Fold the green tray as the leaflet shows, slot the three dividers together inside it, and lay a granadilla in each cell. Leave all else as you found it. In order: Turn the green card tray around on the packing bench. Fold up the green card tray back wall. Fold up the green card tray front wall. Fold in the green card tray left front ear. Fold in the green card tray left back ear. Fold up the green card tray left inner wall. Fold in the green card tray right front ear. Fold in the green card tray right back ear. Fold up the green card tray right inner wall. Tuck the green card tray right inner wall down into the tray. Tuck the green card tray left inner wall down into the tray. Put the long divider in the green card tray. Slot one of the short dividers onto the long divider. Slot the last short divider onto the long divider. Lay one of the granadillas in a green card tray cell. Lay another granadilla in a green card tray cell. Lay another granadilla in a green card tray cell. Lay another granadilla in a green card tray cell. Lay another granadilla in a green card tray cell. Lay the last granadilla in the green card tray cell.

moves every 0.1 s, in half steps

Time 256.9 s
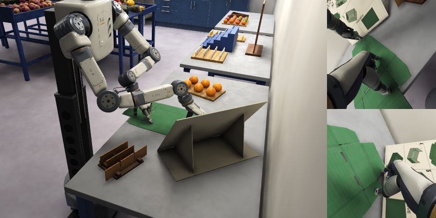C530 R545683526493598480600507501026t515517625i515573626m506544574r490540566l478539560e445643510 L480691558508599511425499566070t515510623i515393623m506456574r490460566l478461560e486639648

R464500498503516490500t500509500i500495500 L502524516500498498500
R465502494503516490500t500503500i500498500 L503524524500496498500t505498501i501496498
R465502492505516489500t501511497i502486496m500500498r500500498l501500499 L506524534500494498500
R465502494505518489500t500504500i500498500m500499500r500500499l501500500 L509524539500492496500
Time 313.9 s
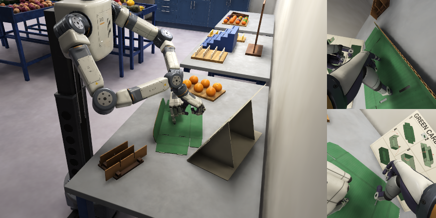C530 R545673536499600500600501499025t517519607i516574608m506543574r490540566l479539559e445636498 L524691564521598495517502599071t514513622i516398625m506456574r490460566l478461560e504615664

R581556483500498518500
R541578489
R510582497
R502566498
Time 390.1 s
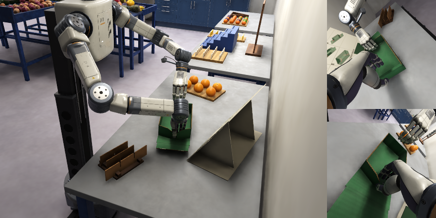C530 R521687520500600500506500600022t515528624i521565625m504565625r487566622l473568609e444625485 L524669581500600500514500599046t515483624i521423625m504422625r488422621l472420609e498617679

Rt500504500i500496500m500496500r500494500l500495500
R500500500m500495500
Ri500495500m500495500r500494500l500494500
Rt500503500i500495500m500495500r500494500l500494500
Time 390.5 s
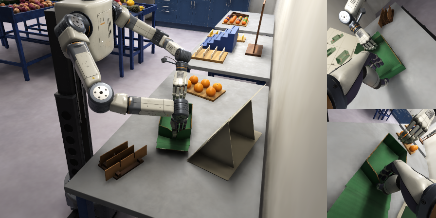C530 R521687520500600500506500600013t515532624i521560625m504560625r487559622l473562610e444625485 L524669581500600500514500599046t515483624i521423625m504422625r488422621l472420609e498617679

Rt500503500i500495500m500495500r500494500l500494500
Ri500495500m500495500r500494499l500494500
Rt500503500i500495500m500495500r500495499l500494500
Rt500503501i500495500m500495500
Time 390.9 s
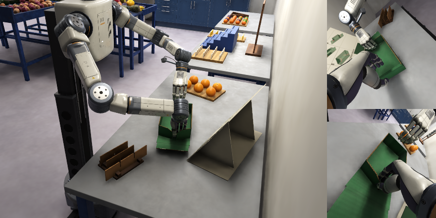C530 R521687520500600500506500600003t516536624i521554626m504554625r487552621l472554610e444625485 L524669581500600500514500599046t515483624i521423625m504422625r488422621l472420609e498617679

Rt499504501i500496500m500496500r500498500
Rt499505500
Rt500506500
Rt501510497i500494498m500497499
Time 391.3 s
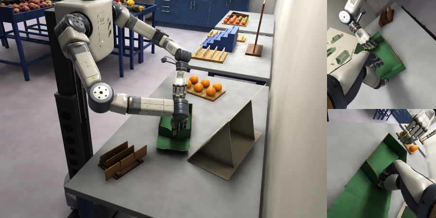C530 R521687520500600500506500600000t515540625i521552626m504551625r487551621l473553610e444625485 L524669581500600500514500599046t515483624i521423625m504422625r488422621l472420609e498617679

Rt502521491i499488495m501494497
Rt503521491
Rt502514494i498491496m500497498
Rt501507497i499494497m500498499
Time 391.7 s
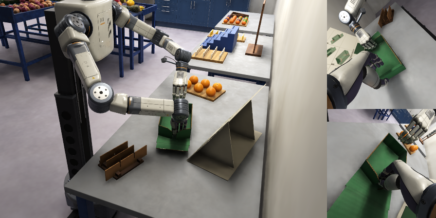C530 R521687520500600500506500600000t514544624i521551626m504549625r487551621l473553610e444625485 L524669581500600500514500599046t515483624i521423625m504422625r488422621l472420609e498617679

Rt500500499i500498499m499500500
hold
hold
R500506500
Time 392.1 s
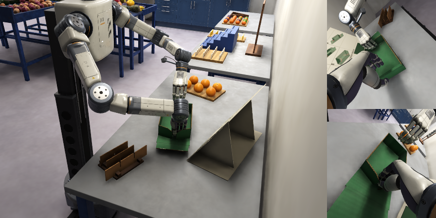C530 R521687520500600500506500600000t514542623i522551625m503549625r487551621l473553610e444625485 L524669581500600500514500599046t515483624i521423625m504422625r488422621l472420609e498617679

R500512500m501500500
R500516500
R500516500e502498502
R500516500
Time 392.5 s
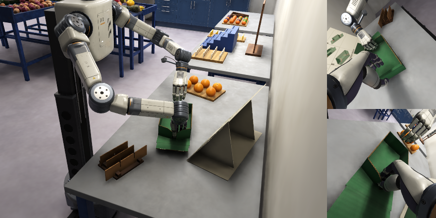C530 R521690520500600501506499600000t515542623i522551625m504550625r487551621l473553610e445625486 L524669581500600500514500599046t515483624i521423625m504422625r488422621l472420609e498617679

R500514498
R500516500t502516494i499490496m500496498
R500518498t504530485i498483492m500492496
R500520498t506537479i497479489m501490494
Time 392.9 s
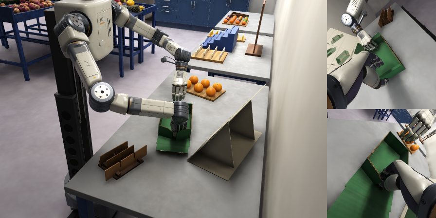C530 R521690520500600501506499600000t513545622i521550625m504549625r487551621l473553610e445625487 L523669581500600500514500599046t515483624i521423625m504422625r488422621l472420609e498617679

hold
hold
hold
hold
R498518496t504528484i497480491m497490495r500496500l500496500
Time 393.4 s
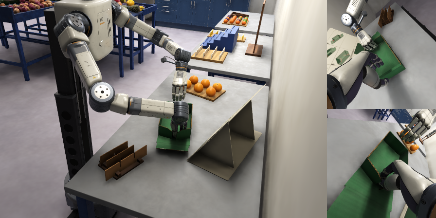C530 R521690520501600501506499600000t515546622i522550625m508550625r487551621l473553610e445625487 L523669581500600500514500599046t515483624i521423625m504422625r488422621l472420609e498617679

R498514496t504523488i497483493m497491496
R498508496t503518492i498486495m498493497
R498502496t503512495i498492496m500497498r500503500l500503499
R498500496t503511496i497494497
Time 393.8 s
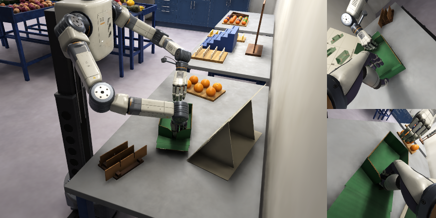C530 R521690520500600501506499600000t514546622i523547624m504549625r487548621l473550609e445625486 L524669581500600500514500599046t515483624i521423625m504422625r488422621l472420609e498617679

Rt503510496i497496498l500503500
Rt504512495i498494497
Rt504513495
Rt505514494i499493497m501495498
Rt505511495i500496498m501497498r500501500l500501500
Rt504500499i500504500m500504500r500507500l499506500
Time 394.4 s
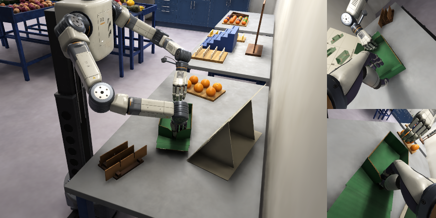C530 R521690520500600501506499600000t512546622i521547625m504550625r487551622l473553609e445625486 L524669581500600500514500599046t515483624i521423625m504422625r488422621l472420609e498617679

Rt503487501i500513501m500511500r501508499l499510500
R500500500t503483502i501516501m500509499r500511500l500512500
Ri500515501m500511501r500509500l500509500
Rt501488502i500510500m500506501l501506500
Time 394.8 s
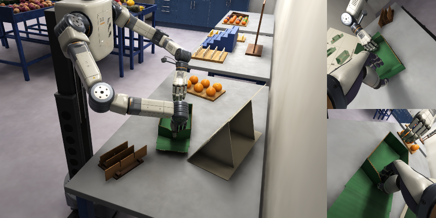C530 R521690520500600500506500600013t515533623i521562626m504561625r487563621l472565609e445625486 L524669581500600500514500599046t515483624i521423625m504422625r488422621l472420609e498617679

Rt501491502i500504500
Ri500502499m500501500l500501500
Rt500495501
hold
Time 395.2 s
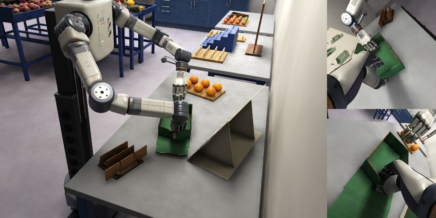C530 R521690520500600500506500600024t515526625i521566625m504565625r487565621l472568609e445625486 L524669581500600500514500599046t515483624i521423625m504422625r488422621l472420609e498617679

Rt500497500
hold
R500498498t500498500
R500492500i500499500
R500486500t499500500
R502486500
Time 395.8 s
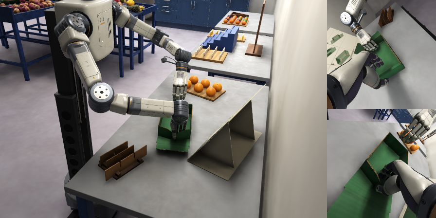C530 R521689520500600500506500600025t515525625i521565625m504565625r487565621l472568609e445625486 L524669581500600500514500599046t515483624i521423625m504422625r488422621l472420609e498617679

R502488500t500503500
hold
hold
hold
Rt500506500i500496501m500495500r500496500l500495500
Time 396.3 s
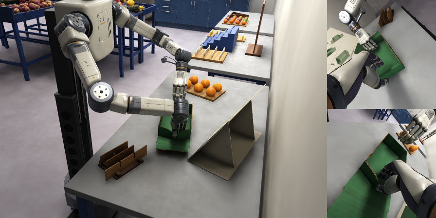C530 R521687520500600500506500600022t515528625i521565625m504565625r487565621l472568609e445624485 L524669581500600500514500599046t515483624i521423625m504422625r488422621l472420609e498617679

hold
Rt500506500i500495500m500494500r500496500l500494500
Rt500505500i500493500m500494500r500496500l500494500
Rt500505500i500493500m500494500r500496500l500494500
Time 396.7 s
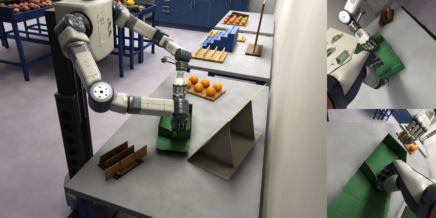C530 R521687520500600500506500600009t515535625i521559626m504558626r487560621l472561609e445624485 L524669581500600500514500599046t515483624i521423625m504422625r488422621l472420609e498617679

Rt500505500i500493500m500494500r500496500l500494500
Rt500505500i500494500m500494500r500496500l500494500
Rt500505499r500496500
Rt500511496i499492497m500496498r500494500
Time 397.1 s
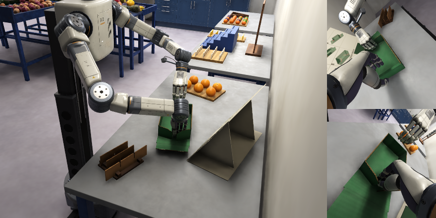C530 R521687520500600501506499600000t515540625i521552626m504551626r487555621l472553609e445624485 L524669581500600500514500599046t515483624i521423625m504422625r488422621l472420609e498617679

Rt502520492i499488495m501494497
Rt503527488i498484493m501493496
Rt502518493i499489495m501496498
Rt501506498i497495498m500499499
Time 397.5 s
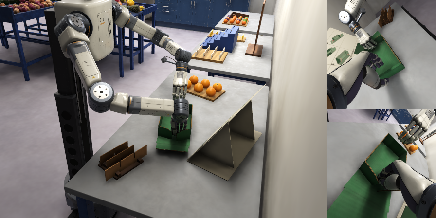C530 R521687520500600501506499600000t515548622i525548625m504550625r487551621l472553609e445624485 L524669581500600500514500599046t515483624i521423625m504422625r488422621l472420609e498617679

Rt500496501i496501500m499500500
Rt501497500
Rt501499500
Rt501499500i500498500
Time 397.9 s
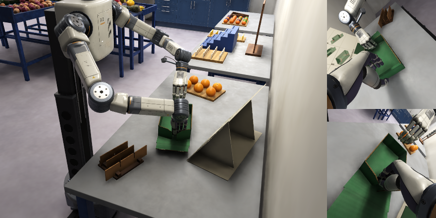C530 R521687520500600501506499600000t513545623i521552626m503550625r487551621l472553609e445624485 L524669581500600500514500599046t515483624i521423625m504422625r488422621l472420609e498617679

Rt501499500
R500504500
R500510500
R500514500
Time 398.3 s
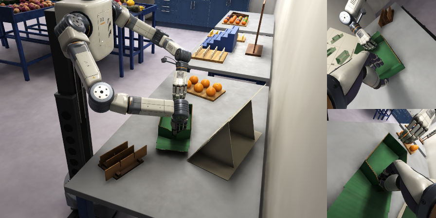C530 R521689520500600501506499600000t513544623i522551626m503550625r487551621l472553609e445624485 L524669581500600500514500599046t515483624i521423625m504422625r488422621l472420609e498617679

R500516500
R500516500
R498516500
R498514500
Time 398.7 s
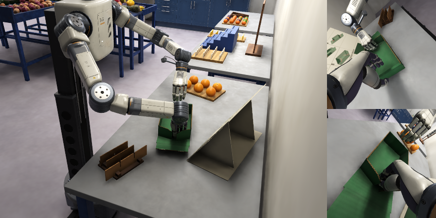C530 R521690520500600501506499600000t513544623i522550626m503550625r487551621l472553609e445625486 L524669581500600500514500599046t515483624i521423625m504422625r488422621l472420609e498617679

R498518498i501500500m500501501
Rt502514494i500493497m500497499
R498520498t504527485i498485492m501493496
Rt506534480i497482490m501491495
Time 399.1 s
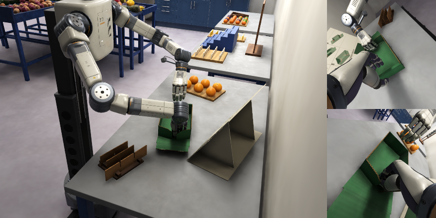C530 R521691520500600501506499600000t512547621i520548624m503549624r487551621l472553609e445625487 L524669581500600500514500599046t515483624i521423625m504422625r488422621l472420609e498617679

Rt507531481i498482490
hold
R499518494i500482491
R497516494t508529482
R497514494t508530483i499482491
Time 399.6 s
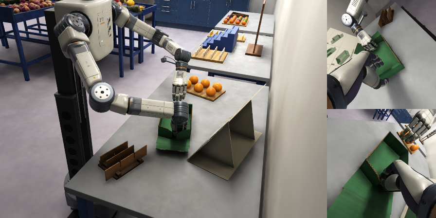C530 R521691521501600501506499600000t512549621i520547624m502549624r487551621l472553609e445625487 L523669581500600500514500599046t515483624i521423625m504422625r488422621l472420609e498617679

R497508494t507526484i500484492m503492496
R497502494t505519490i500489495m502494498
R498500496t503506497i502496499m502497500
Rt502501498i501499500m501498500
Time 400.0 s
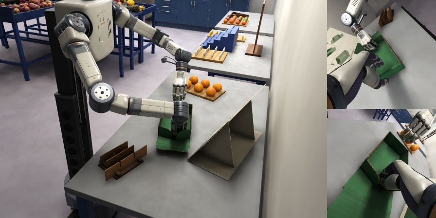C530 R521690520500600501506499600000t514551621i524546624m502550625r487551621l472553609e445625486 L524669581500600500514500599046t515483624i521423625m504422625r488422621l472420609e498617679

Rt500492502i499505502m501500501
Rt499494501i499503501
hold
Ri501501500m499501500
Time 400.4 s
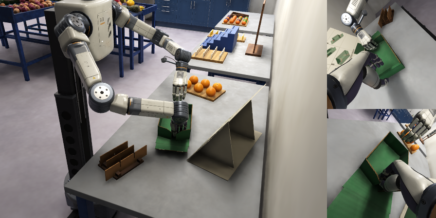C530 R521690520500600501506499600000t513547621i523549625m503550625r487551621l472553609e445625486 L524669581500600500514500599046t515483624i521423625m504422625r488422621l472420609e498617679

Rt499493501i501505501m499504500r500503501l500503500
Rt499485502i502512503m499510501r500509501l501506500
Rt499480502i502517503m499513502r500511500l500512500
Ri500512501m500513501l500509500
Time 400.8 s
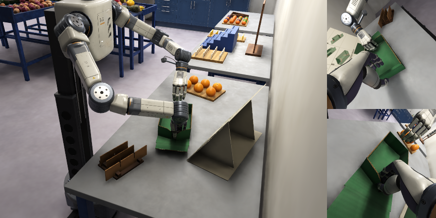C530 R521690520500600500506500600012t512532622i524557627m502560626r487560622l473562609e445625486 L524669581500600500514500599046t515483624i521423625m504422625r488422621l472420609e498617679

Rt501491501i499514500m500509500r500508500l500507500
Rt502495502i498514499m501505499r500505500l500505500
Rt503496502i498511498
Rt503498502i498506498m501500500
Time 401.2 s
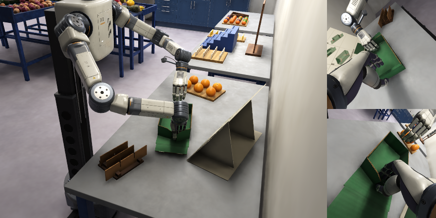C530 R521690520500600500506500600028t514526624i522571625m503566625r487566622l472568609e445625486 L524669581500600500514500599046t515483624i521423625m504422625r488422621l472420609e498617679

Rt501503500i499497500m501498500
Rt501515496i500488499m501496499
R500496500t503528490i500481497m501492497
R500488500t504530488i499481495m501492497
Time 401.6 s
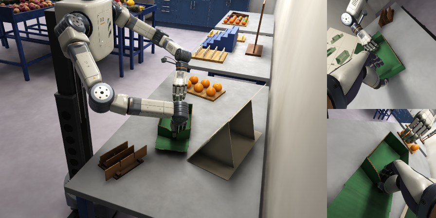C530 R520690520500600500506500600000t516546618i521557623m504560623r487566622l472568609e445625486 L524669581500600500514500599046t515483624i521423625m504422625r488422621l472420609e498617679

R502482500t499488504i500505502m500503501
R502484500
hold
R500496500
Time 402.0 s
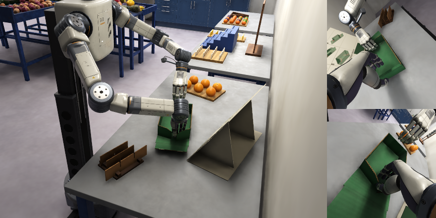C530 R521687520500600500506500600020t515530624i521565626m504565625r487566622l472568609e445624485 L524669581500600500514500599046t515483624i521423625m504422625r488422621l472420609e498617679

hold
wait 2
Rt500505500i500494500m500496500r500495500l500495500
hold
Rt500505500i500494500m500495500r500495500l500494500
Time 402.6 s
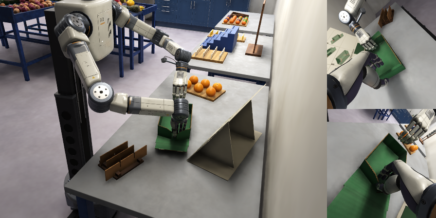C530 R521687520500600500506500600014t515532624i521561626m504562625r487562622l472564609e445624485 L524669581500600500514500599046t515483624i521423625m504422625r488422621l472420609e498617679

Rt500504500i500494500m500495500r500495500l500494500
Rt500504500i500494500m500495500r500495500l500494500
Rt500504500i500493499m500495500r500495500l500494500
Rt500504500m500495500r500495500l500494500
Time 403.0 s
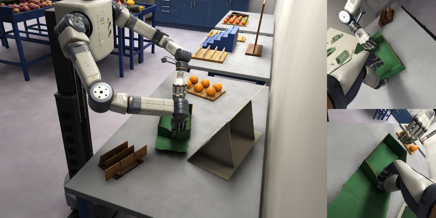C530 R521687520500600500506500600003t515537624i521553626m504556625r487556622l472557610e445624485 L524669581500600500514500599046t515483624i521423625m504422625r488422621l472420609e498617679

Rt500504500i500497500m500495500r500495500
Rt500505500m500496500r500496500
Rt500503499i500498499m500499499
Rt502516494i499491496m500496498
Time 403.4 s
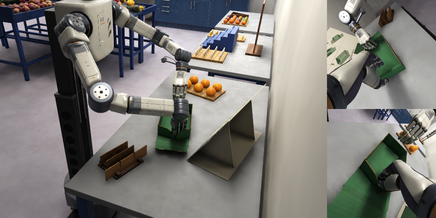C530 R521687520500600501506499600000t515540625i521551626m504551625r487551622l472553610e445624485 L524669581500600500514500599046t515483624i521423625m504422625r488422621l472420609e498617679

Rt503522490i498488494m500494497
Rt502512495i499493497m500497499
Rt501502500i500497500m500500501
Rt501501500
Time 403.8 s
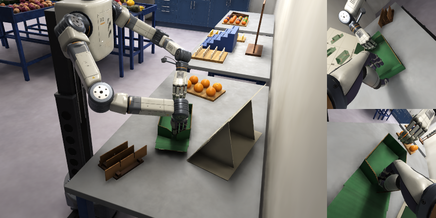C530 R521687520500600501506499600000t514543623i521552626m504550625r487551622l472553610e445624485 L524669581500600500514500599046t515483624i521423625m504422625r488422621l472420609e498617679

Ri500497499m500499500
hold
hold
R500486500 L502510498500502500500
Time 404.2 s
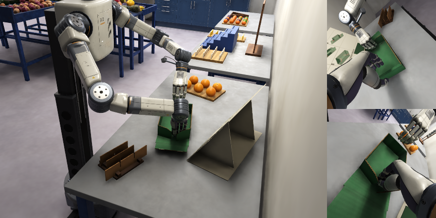C530 R521687520500600500506500600000t514542624i521551626m504550625r487551622l472553610e445624485 L524669581500600500514500599046t515483624i521423625m504422625r488422621l472420609e498617679

R500470500t501499499i500501500m500503500r500504500l500503500 L502522496500504500500
R500444500t501488500i501512501m500509500r500508500l499509501 L503538492500508502500
R500426496502500500500t501479501i501523502m499519501r500519500l499518500 L503546492500508502500
R495416476508504499500t500479500i499517500m500521500r500515500l500519500 L503554494500506500500
